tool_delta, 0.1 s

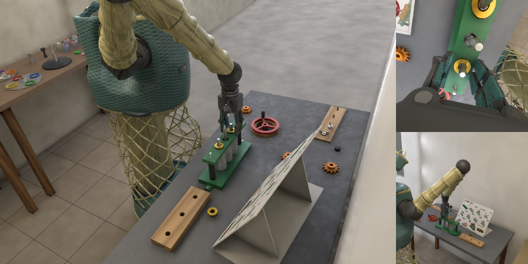R 61 711 987, -1 100 0, -86 -1 51, 45. Base. Camera 862, -6 59 81, 100 10 0

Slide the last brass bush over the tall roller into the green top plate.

R502500466500500500500 B500500500
